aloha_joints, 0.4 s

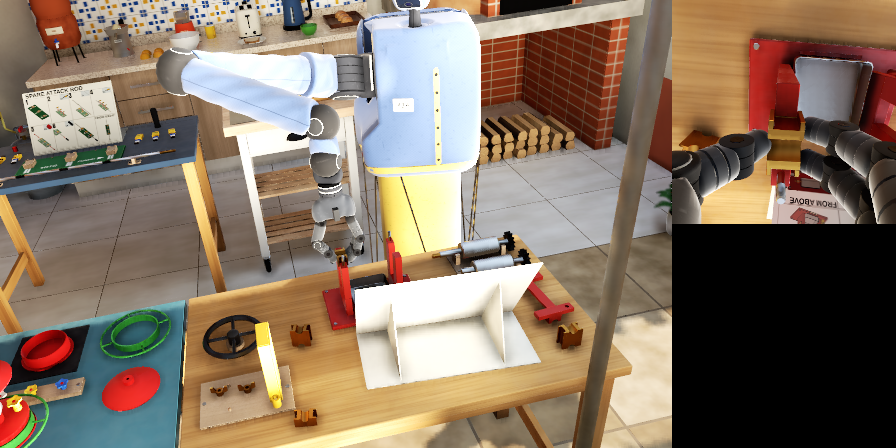R joints 117 48 -118 125 -71 7 60, 644 -246 184, 8 4 -100, -26 96 2, 21, tips 0 -22 176, 15 22 177, -15 22 178. Torso joints 658. Base. Camera 1887 -82 1039, -85 -11 -52, -7 99 -11
[2.047, 0.839, -2.059, 2.188, -1.232, 0.115, 1.040, 0.14, 0.000, -0.022, 0.176, 0.015, 0.022, 0.177, -0.015, 0.022, 0.178, 0.658, 0.000, 0.000, 0.000]

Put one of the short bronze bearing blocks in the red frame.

[1.996, 0.832, -2.089, 2.179, -1.191, 0.054, 1.031, 0.04, 0.000, 0.001, 0.166, 0.015, 0.004, 0.171, -0.015, 0.003, 0.171, 0.658, 0.000, 0.000, 0.000]
